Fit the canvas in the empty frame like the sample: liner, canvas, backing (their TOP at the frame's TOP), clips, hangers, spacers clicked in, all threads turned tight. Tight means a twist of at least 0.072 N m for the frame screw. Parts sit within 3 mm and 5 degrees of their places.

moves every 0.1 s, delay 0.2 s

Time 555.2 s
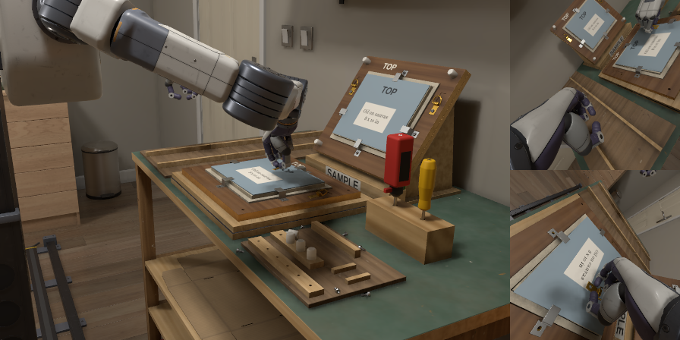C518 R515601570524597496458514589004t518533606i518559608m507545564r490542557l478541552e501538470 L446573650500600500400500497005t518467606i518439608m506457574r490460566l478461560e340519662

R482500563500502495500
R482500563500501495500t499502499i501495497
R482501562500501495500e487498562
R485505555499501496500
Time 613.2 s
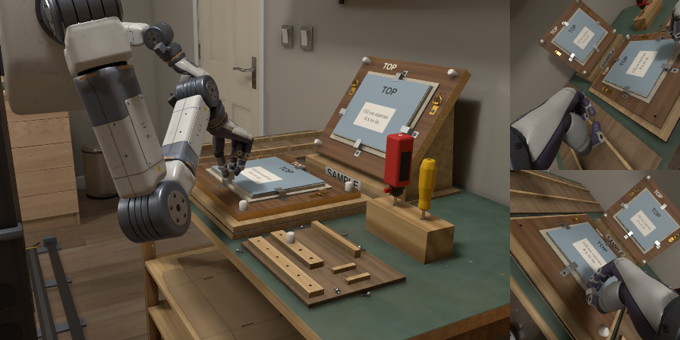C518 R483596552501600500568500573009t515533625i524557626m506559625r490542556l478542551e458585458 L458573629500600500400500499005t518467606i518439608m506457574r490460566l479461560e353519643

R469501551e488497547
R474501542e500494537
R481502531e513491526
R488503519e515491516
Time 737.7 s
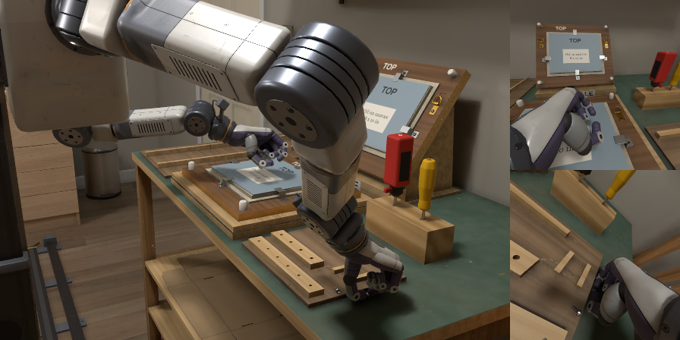C518 R549624454501600500589500545001t517534606i519556607m506544567r490541560l478540554e515521382 L513596561553573457422523442004t517467607i518439608m507457574r490460566l478461559e386575578

Rt501503498i500497499m500500499
Rr500500499
Rt502504498i501496499m500501498l500500499
Rt501503499r500501498
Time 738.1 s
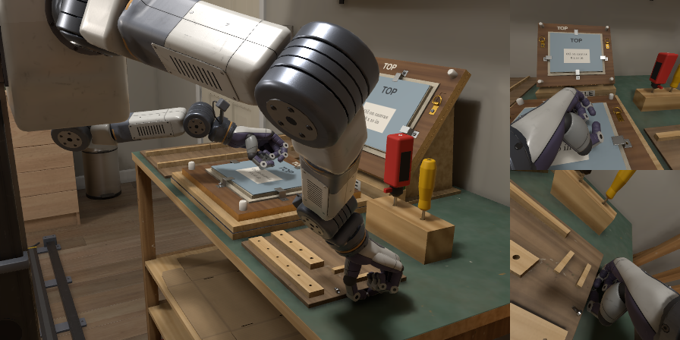C518 R549625454500600500589500545000t517534606i519556607m506544568r490541560l478540554e515521382 L514597560554573458422523441004t517467607i518439608m507457574r490460566l478461559e386576577

Ri500498499
R500499500500502500500i500497499
R500496499500505500500t502505498
R502495496500511500500t502504498m500500499l501501499
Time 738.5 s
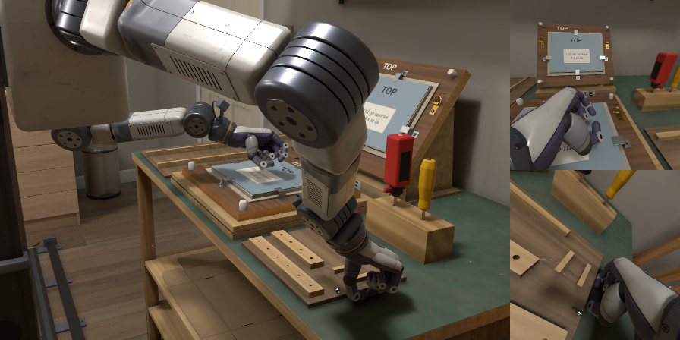C518 R549625454500600500589500545000t517535606i519555607m506545566r490542559l478540553e515521382 L514597560554573458422524441004t517467607i518439608m507457574r490460566l478461559e386576577

R504496493500520500500t501503498i500498499m500499500l501500500
R504499491500526500500t500502499m500499501r500500501e504505507
R505500489500530500500t500502499m500500502l500499501e506506510
R506500489499531500500r500499502l500500501
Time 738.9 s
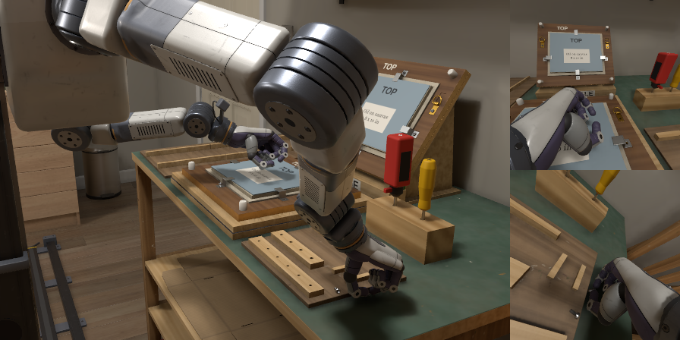C518 R550623452500600500595500530000t518535606i519555608m506544565r490542558l479541553e515521382 L513597560554573458422524442004t517467607i518439608m507457574r490460566l478461559e386576577

R506500489499531500500
R506500489500531500500t500503499i500497499
R505500488500532500500r500500499
R505500489500531500500e507506514
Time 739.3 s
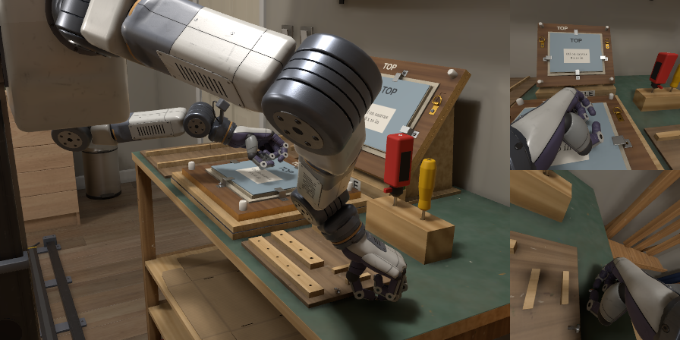C518 R552623448500600500599500487000t518535606i519555608m506544567r490541560l479540554e517524386 L514597560554573458422524442004t517467607i518439608m507457574r490460566l478461559e386576577

R505501490499529500500t501504498i501496498m500500499l500500499
R505501492499525500500r499501499
R503503494500517500500m500500498
R501504497500509500500r500501499l500501499
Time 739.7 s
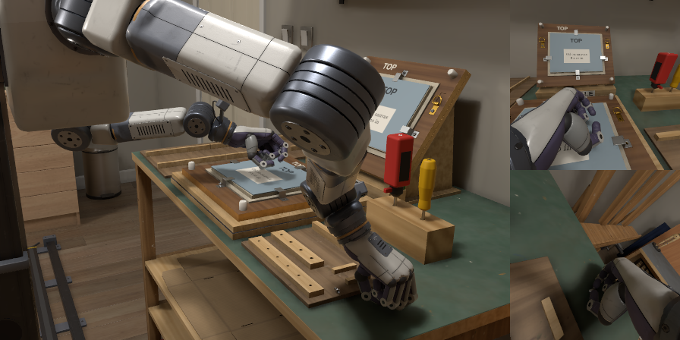C518 R554623443500600500583500445000t518535606i519555608m506544567r490541559l479540554e519527391 L514597560554573458422524441004t517467607i518439608m507457574r490460566l478461559e386576577

R500503498
R500502499r500500499
hold
hold
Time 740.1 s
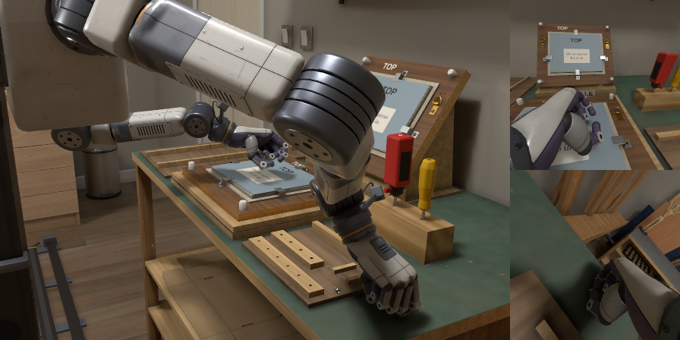C518 R555624441500600500573500431000t518535606i519555608m506544565r490542558l478541553e520529393 L513597560554573458422524442004t517467607i518439608m507457574r490460566l478461559e386576577

Rt499503499i500497499m500500499
Rt499502500
hold
Ri500498499
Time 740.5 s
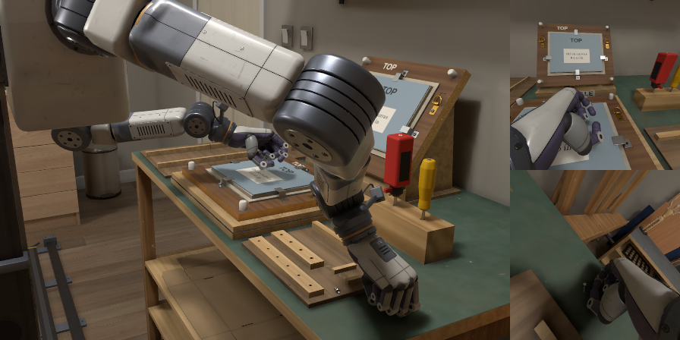C518 R555625441500600499573500432000t518539605i519551607m506544565r490542558l478541553e520529393 L514597560554573458422523442004t517467607i518439608m507457574r490460566l478461559e386576577

Rt500502499i500497499
hold
hold
Rt500501500i500499499m500500502
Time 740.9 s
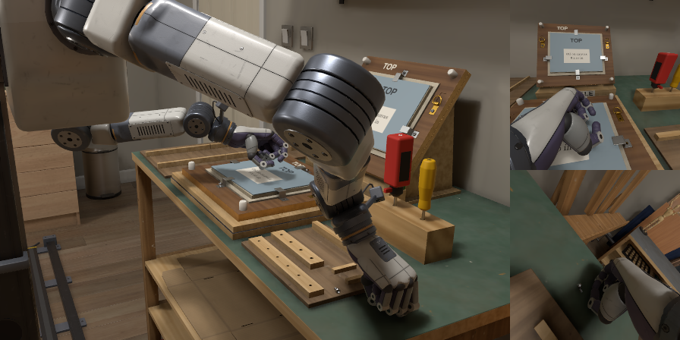C518 R555624441500600499573500432000t518539605i519551607m507544564r490542558l478541553e520529393 L513597560554573458422524442004t517467607i518439608m507457574r490460566l478461559e386576577

Rr500500501l501499501
Rm500500502r500500502
Rt500498500i500503500m500500502r500499502l501499502
Rt500493502i499510501m500500502r500499505l500499504
Rt500490502i498513501m500500507r500500504l500499503
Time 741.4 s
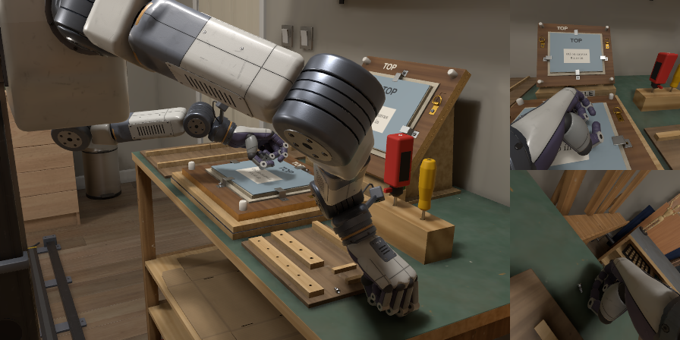C518 R555624441500600500573500432000t518539605i519551607m507544566r490542559l479541553e520529393 L513597560554573458422524442004t517467607i518439608m507457574r490460566l478461559e386576577

Rt500491502i499511501r500500504
Rt500495500i499506500m500500505l500500502
hold
Rt500500499r500499501
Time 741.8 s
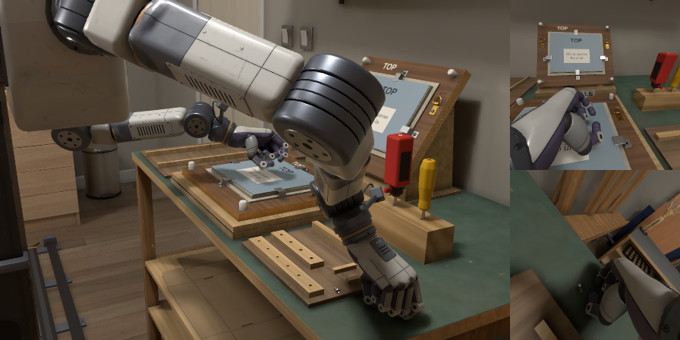C518 R555624441500600500573500432008t518530607i518564608m507544572r490541564l478539557e520529393 L513597560554573458422524442004t517467607i518439608m507457574r490460566l478461559e386576577

R500499500r500499501l501500501
R500494500
R500490501500497500500t500503500i500498500
R501489501500483500500t500503499i500497499m500500499
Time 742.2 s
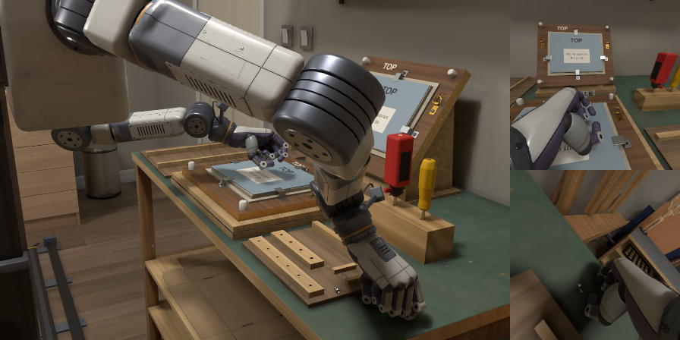C518 R555624441500600499573500432011t518528607i517566608m507544574r490540566l479539559e520529393 L514597560554573458422524442004t517467607i518439608m507457574r490460566l478461559e386576577

R501491501500469500500t500503500i501496500m500500501l500500501
R500494500500467500500t500501499i500498499m499500500l500499500e491485480
R500498500500471500500t500501500i500498500m500500501e492486483
R501499501500471500500i500498499m500500499l500500499
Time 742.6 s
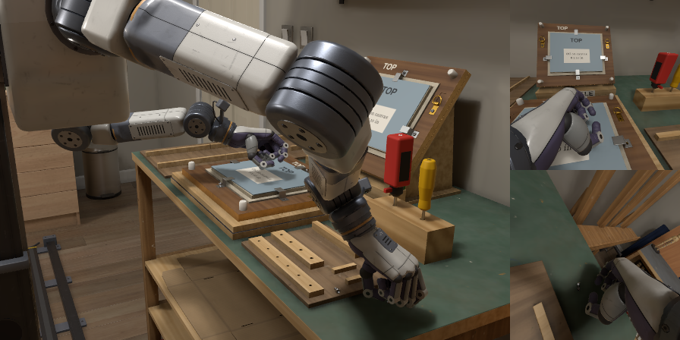C518 R555620442500600499590500456006t518531606i518563608m507544574r490540566l479539559e518526387 L514597560554573458422523442004t517467607i518439608m507457574r490460566l478461559e386576577

R500499501500468500500t500500501i500500501m500500501l500501500
R500499501501466500500t500501499i500498499m500500499
R500499501501465500500t500501500i500500501m500500501
R501499500500463500500t499500500
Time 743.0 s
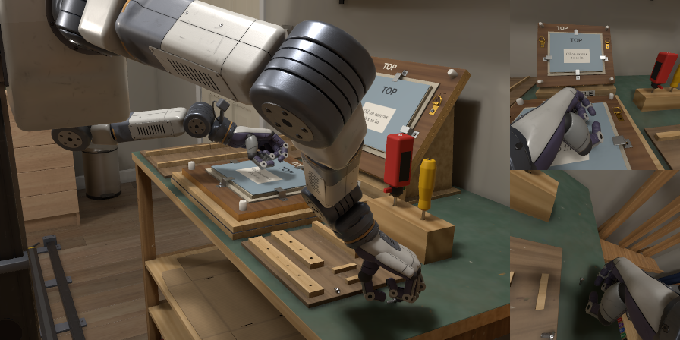C518 R555620442500600499600500499005t518532606i518562608m506543574r490540566l478539559e514520380 L514597560554573458422523442004t517467607i518439608m507457574r490460566l478461559e386576577

R501499501500463500500t500499501e495487492
R501499501500463501500
R500499501500465501500
R500499501501474500500
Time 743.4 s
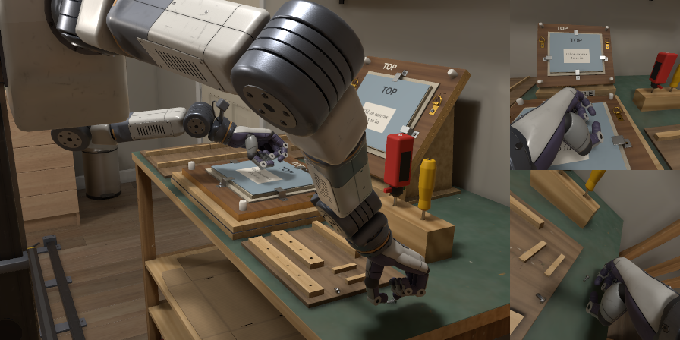C518 R556619442501600499587500550005t517532606i518562608m506543574r490540566l478539559e510516374 L513597560554573458422524442004t517467607i518439608m507457574r490460566l478461559e386576577

R500499501501482500500
R500500501500485500500
R502499501500486500500
R501500501500487500500
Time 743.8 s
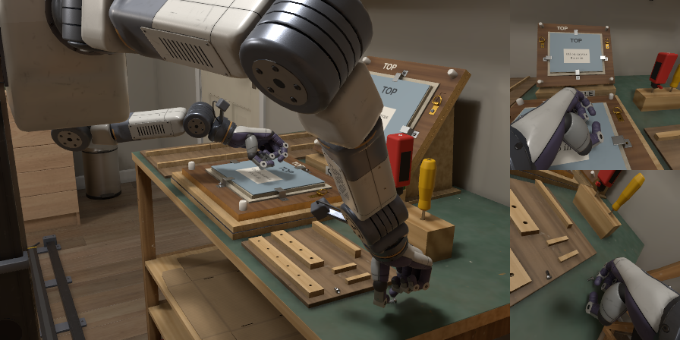C518 R555619443500600500564500577005t518532607i518562608m506543574r490540566l478539559e512511376 L513597560554573458422524442004t517467607i518439608m507457574r490460566l478461559e386576577

R501499501501487500500
R499500500500487501500
R500500499499487501500e503500504 Le500499500
R500500500499486501500
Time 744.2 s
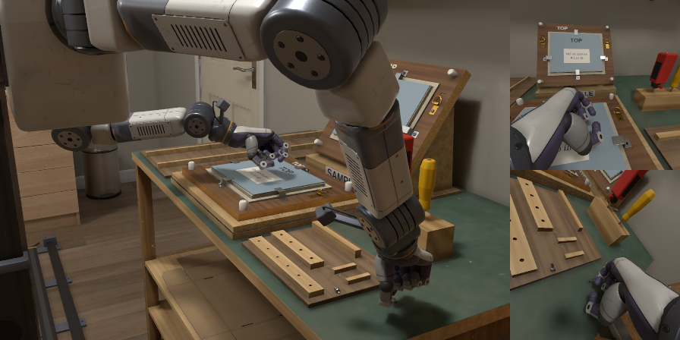C518 R556619443501600500547499588005t518532607i518562608m506543574r490540566l478539559e516506381 L514597560554573458422524441004t517467607i518439608m507457574r490460566l478461559e386576577

R499500499499485500500
R502496500500483500500e499504499
R500500501500475500500e501510503
R500499501500467500500e503516505
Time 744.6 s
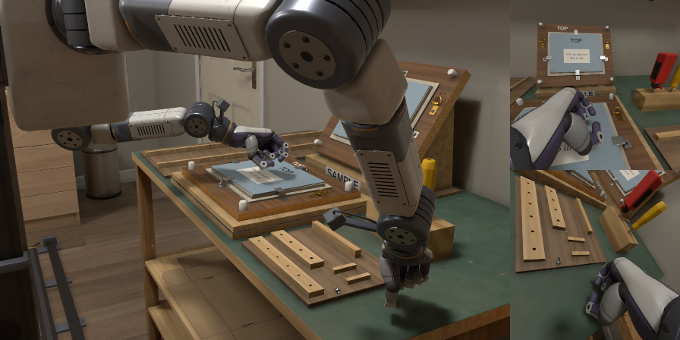C518 R556619443500600500529500596005t518532607i518562608m506543574r490540566l478539559e518506382 L514597560554573458422524442004t517467607i518439608m507457574r490460566l478461559e386576577

R501498502500464500500e505517509
R500500500500463501500e507518513
R501499501500463500500
R500500501500465500500
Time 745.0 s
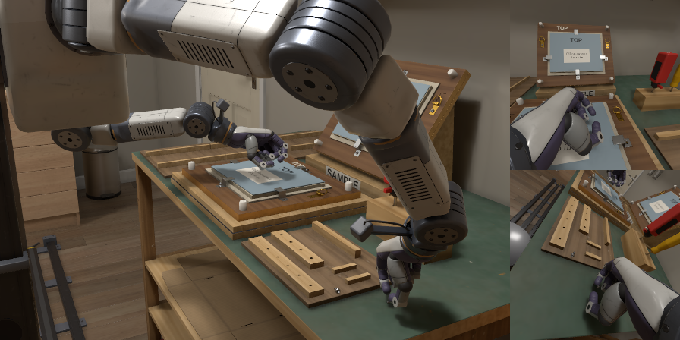C518 R556618443501600500489501599005t518532607i518562608m506543574r490540566l478539559e519512384 L513597560554573458422523442004t517467607i518439608m507457574r490460566l478461559e386576577

R500499502500469501500
R500499502499474501500
R500499501499481500500
R500499501500488500500
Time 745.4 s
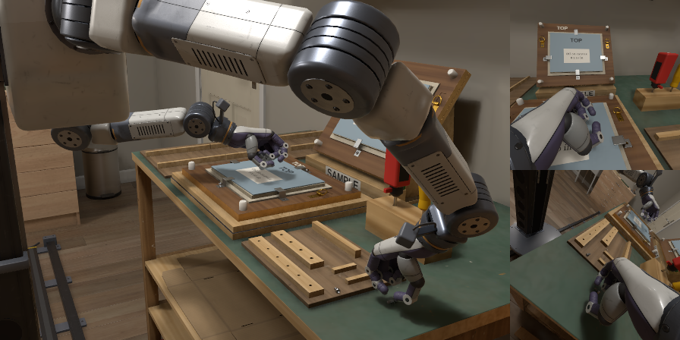C518 R556618444500600500438500579005t518532607i518562608m506543574r490540566l478539559e523516393 L514597560554573458422523441004t517467607i518439608m507457574r490460566l478461559e386576577

R500500500
hold
R500500500500500500500
hold
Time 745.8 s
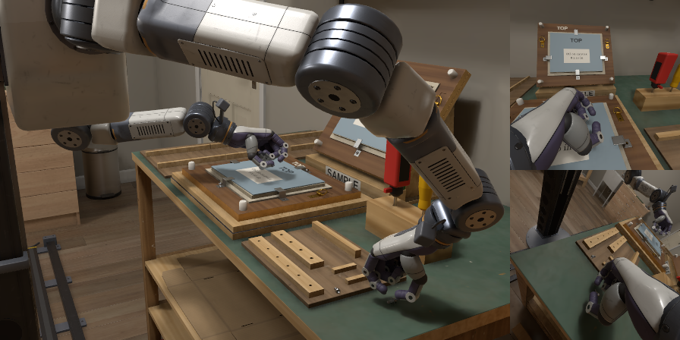C518 R556618444500600500427500568005t518532607i518562608m506543574r490540566l478539559e526517397 L513597560554573458422524442004t517467607i518439608m507457574r490460566l478461559e386576577

hold
R499490501t500497500i500504500
R497478502
R494468503t500497500
R489465505499500499500e491482480
R474473514495498495500e490482480
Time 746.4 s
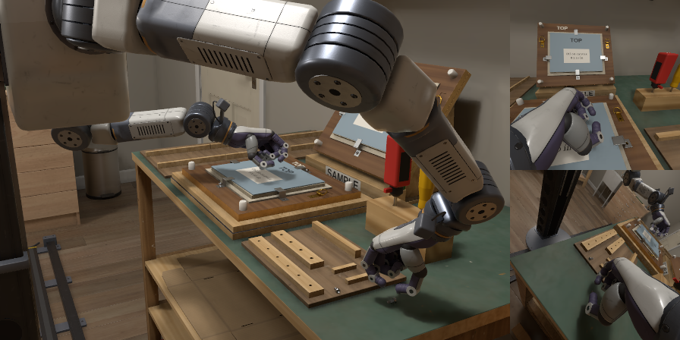C518 R556613444500600500427500568009t518530607i518564608m506544575r490540566l478539559e525514395 L514597560554573458422523442004t517467607i518439608m507457574r490460566l478461559e386576577

R459487523492497493500e491487484
R460506522493498494500e496501494
R472520516496499496500e502508504
R484526509
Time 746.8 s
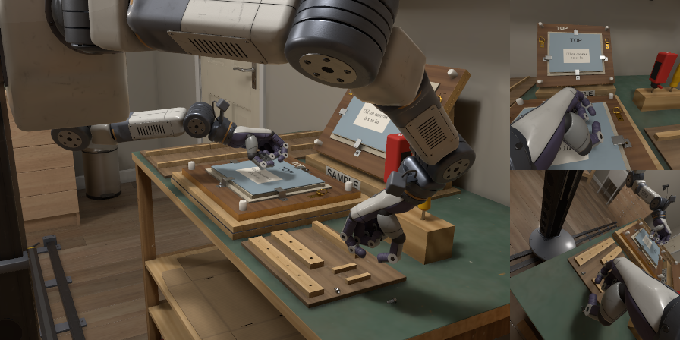C518 R546603449507600494426509566010t518529607i518565608m506544575r490540566l478539559e521507388 L513597560554573458422524442004t517467607i518439608m507457574r490460566l478461559e386576577

R490525505
R493519503
R495512502
R497506502
